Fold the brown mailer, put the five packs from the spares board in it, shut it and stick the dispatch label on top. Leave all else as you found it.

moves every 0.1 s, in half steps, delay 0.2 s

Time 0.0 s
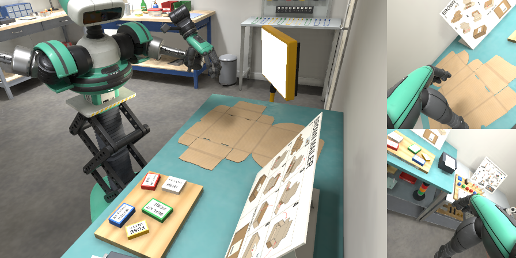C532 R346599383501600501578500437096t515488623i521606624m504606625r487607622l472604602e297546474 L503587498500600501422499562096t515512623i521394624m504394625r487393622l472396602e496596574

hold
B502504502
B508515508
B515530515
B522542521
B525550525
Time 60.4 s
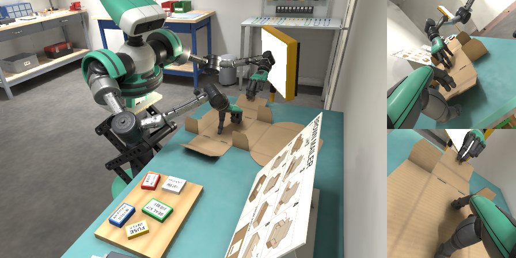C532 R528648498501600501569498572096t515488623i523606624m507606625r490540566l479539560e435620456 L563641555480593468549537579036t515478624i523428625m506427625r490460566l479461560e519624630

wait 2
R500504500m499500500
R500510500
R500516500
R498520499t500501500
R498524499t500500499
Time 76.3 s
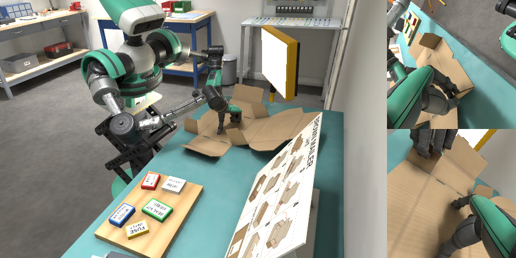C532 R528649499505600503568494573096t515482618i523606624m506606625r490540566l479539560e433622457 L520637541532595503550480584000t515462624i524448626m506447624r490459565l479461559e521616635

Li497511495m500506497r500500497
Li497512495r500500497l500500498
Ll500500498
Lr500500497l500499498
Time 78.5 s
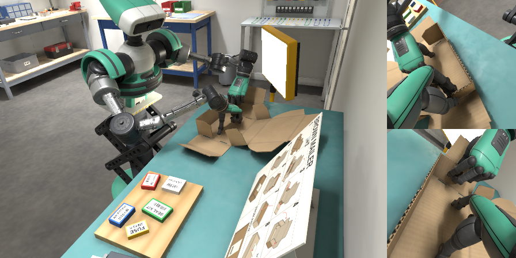C532 R529649498505600502569494572096t515482619i523606624m504607625r490540566l479539560e434622457 L540639527507598520555479581000t515462625i524449626m507448625r490457556l478458551e527616608

Rt502502501
Rm503484503 Lt501480492i497510496m500506497
L505514498t504468484i495517493m499512494r500500501l500500501
Rm503484503 L505518498t506457473i493523488m498517489
L503520499m498517489
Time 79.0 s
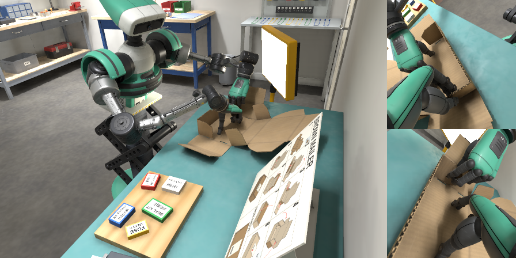C532 R529649498505600502570495572096t516483619i523606624m505607625r490540566l479539560e434622457 L540640527508598520555479581000t514461624i524449626m506448624r490457556l478458551e527616608

L502520501r500499499l501500499
Rm503483503 L504520502t507457473
Rt501501501 L503522503
hold
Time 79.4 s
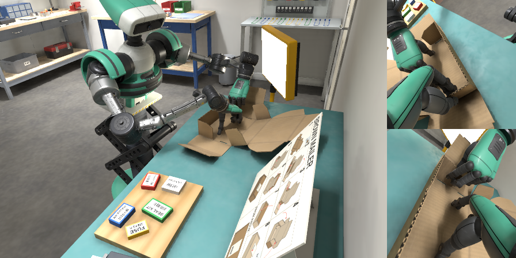C532 R529649498505600502570495571096t516483619i523606624m506607625r490540566l479539560e434622456 L541641527508598519555480581000t514461624i524450625m506449624r490457556l478458551e527617608

hold
R493510495495500513500t500506503i500498500m502486502
R492482492494500515500t499513505i500493501m501489501 L501522503
R495440491t499517504i500488501m500486500 L501524503
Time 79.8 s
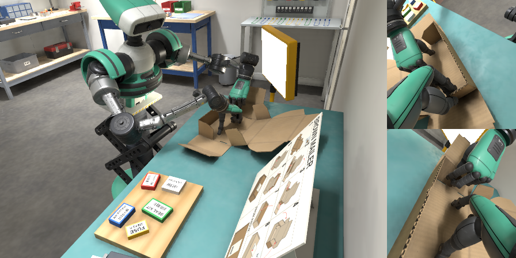C532 R528648498504600502570496571096t516484620i523605624m506608625r490540566l479539560e434621456 L541641526507598519555480581000t514461624i524450625m506449624r490457556l478458551e527617608

R499404493498500506500t499515502i500486500m499490499 L500524504
R501402487497498503500t500509501i500488500m499489499
R502426479494496504500i500488500m500488500
R504450471492494503500t500503498i500487500m500488500
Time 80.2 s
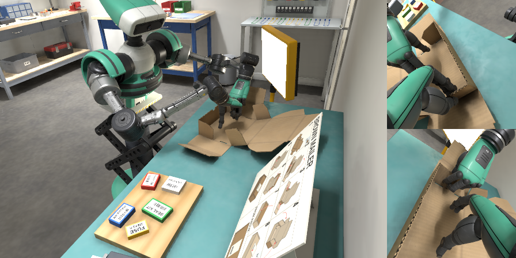C532 R527636496499600500570501571074t515502627i523591625m507592625r490540566l479539560e438614456 L541641526507598519555480581000t514461624i524450625m506449624r490457556l478458551e527617608

R503464467492494503500t500509499i500488500m500488500
R504472465492494503500t500512500i500489500m500488500 L500526504
R505474463490492502500t500512500i500495500m500495500
R505474463490492502500t500511500i500496500m500496500
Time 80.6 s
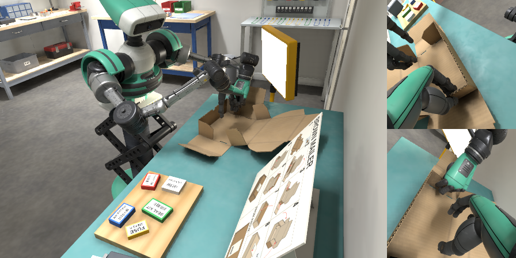C532 R527625489498600494567506574048t515511624i523574625m507575625r490540566l479539560e441608455 L541641526507598519555480581000t514461624i524450625m506449624r490457556l478458551e527617608

R505474463490492504500i500496499m500496499
R507480464490494502500t502523495i499486497m499486496r500501498l500500498
R508488466490494502500t500501500i501500500m500500501r500501500l500499500
R508496466491496501500t500507499i500499500m500498500r500501500l500500499
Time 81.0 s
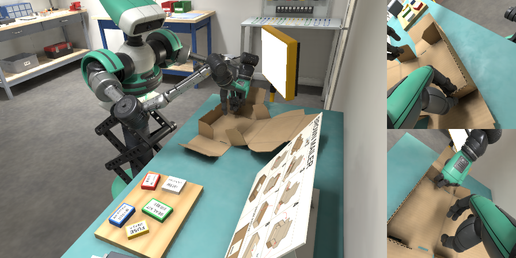C532 R528620481497599487563512577026t516526623i523566624m506567624r490540566l479539559e443603456 L541641526507598519555480581000t514461624i524450625m506449623r490457556l478458551e527617608

R510500467493496501500t499491502i501507502m500507502r500500501l500500501
R510504467493498501500
R511504470493496501500
R510502467491496501500
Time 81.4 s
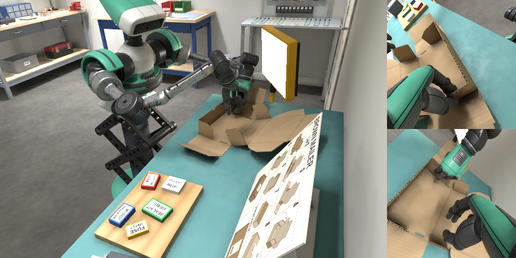C532 R529619475497598483561516578026t515527624i524568625m506568625r490541566l479539559e444601456 L541641526507598519555480581000t514461624i524451625m506449623r490457556l478458551e527617608

R510502467491496501500
R510502467493498501500
R511504470493498501500
R508514475494498500500
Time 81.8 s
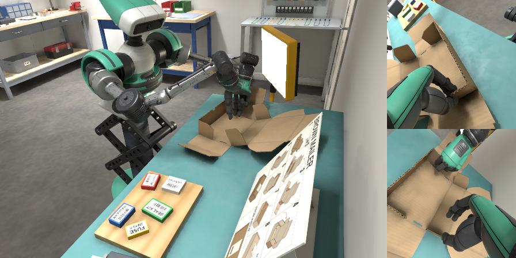C532 R530619469497597477559520578032t515523624i524570626m506570625r490540566l479539559e445598457 L541641526507598519555480581000t514461624i524451625m506449623r490457556l478458551e527617608

R506526485496498500500
R503538493
R502542496e490514493
R501548498
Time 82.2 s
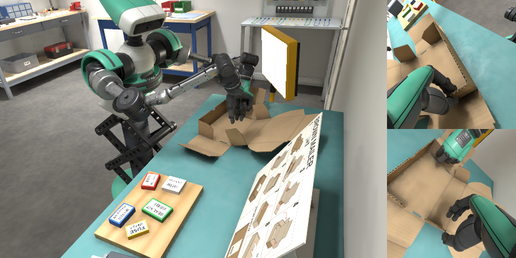C532 R531622464497596474558523578032t515523624i524570626m506570625r490540566l479539559e445599457 L541641526507598519555480581000t514461624i524451625m506449623r490457556l478458551e527617608

R501550498
R503550499
R503542499
R503526499
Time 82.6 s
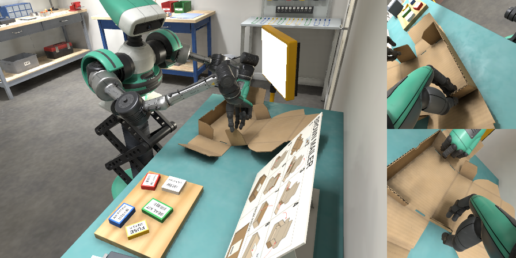C532 R531633464497596474558523578032t515523624i524570626m506570625r490540566l479539559e443603456 L541641526507598519555480581000t514461624i524451625m506449623r490457556l478458551e527617608

hold
hold
hold
hold
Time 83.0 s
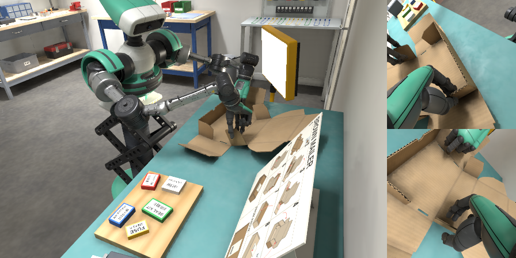C532 R531636464497596474558523578032t515523624i524570626m506570625r490540566l479539559e442605456 L541641526507598519555480581000t514461624i524451625m506449623r490457556l478458551e527617608

hold
R504504500
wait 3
R503500499t500503500i500496500m500497500
R503498499501500498500t500505500i500494500m500495500
Ri500494500
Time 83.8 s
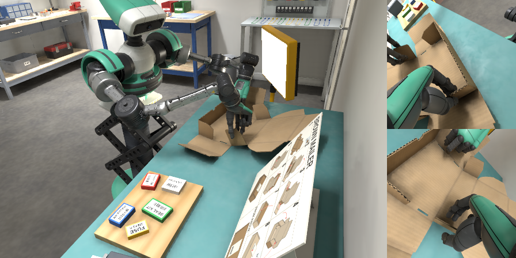C532 R531636464497596474558523578031t515524624i524569626m506570625r490540566l479539559e442605456 L541641526507598519555480581000t514461624i524451625m506449623r490457556l478458551e527617608

R502498501t500504500i500494500m500495500
R504498502t500504500i500494500m500495500
R504496502501500498500i500494499m500495500
R503498499t500504500i500493499m500495500
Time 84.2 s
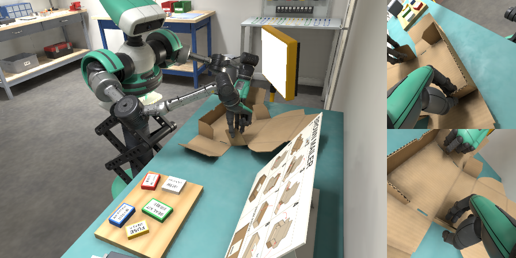C532 R531635464498597474558522578020t515529624i524562626m506564625r490540566l479539559e442605455 L541641526507598519555480581000t514461624i524451625m506449623r490457556l478458551e527617608

R501498498501500498500t500504500i500494500m500495500
R503498499t500504500m500495500
R504498502t500504500i500495500m500495500
R504498502t500504500m500495500
